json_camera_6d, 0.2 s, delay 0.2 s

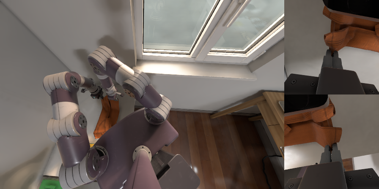R -228 40 833, 1 45 89, 12 -88 45, 7. L -362 27 839, 0 46 89, -12 88 -45, 5. Base. Camera 891, 0 -44 -90
{"right": {"position": [-0.228, 0.040, 0.833], "rotation": [-0.993, -0.103, 0.065, 0.121, -0.885, 0.450], "gripper": 0.007}, "left": {"position": [-0.362, 0.027, 0.839], "rotation": [0.992, 0.112, -0.054, -0.124, 0.883, -0.453], "gripper": 0.005}, "base": [0.000, 0.000, 0.000]}

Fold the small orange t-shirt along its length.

{"right": {"position": [-0.228, 0.041, 0.831], "rotation": [-0.993, -0.104, 0.065, 0.122, -0.886, 0.448], "gripper": 0.005}, "left": {"position": [-0.361, 0.028, 0.838], "rotation": [0.992, 0.112, -0.054, -0.124, 0.884, -0.451], "gripper": 0.000}, "base": [-0.049, 0.048, 0.000]}
